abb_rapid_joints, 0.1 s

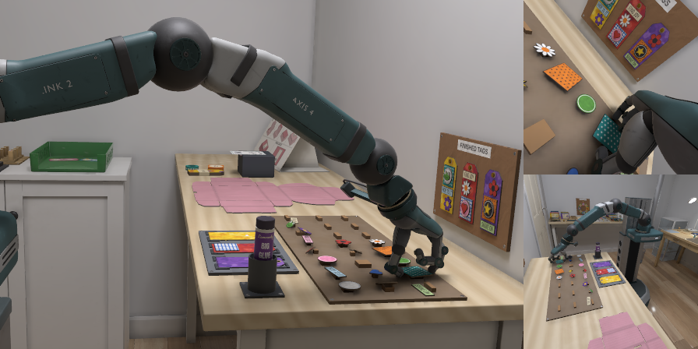R joints 78 65 56 22 0, 228 -741 3, 0 0 -100, 21 -98 0, 35, tips 16 13 110, 15 82 112, 6 44 74. Torso joints 595. Base. Camera -697 -289 343, 97 -18 -17, -17 -98 4
MoveAbsJ [78.4,64.8,56.5,21.7,-0.3], vmax, fine, tool0;
g_MoveTo 35.0;
Set_thumb [15.7,12.6,110.1];
Set_index [15.5,81.7,111.5];
Set_middle [6.4,43.5,74.1];
Set_torso [595.1];
Set_base [0.0,0.0,0.0];

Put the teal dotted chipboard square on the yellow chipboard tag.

g_MoveTo 33.2;
Set_thumb [16.2,15.0,108.1];
Set_index [16.0,78.7,109.5];
Set_middle [6.4,43.5,74.2];
Set_base [-0.2,0.0,0.0];
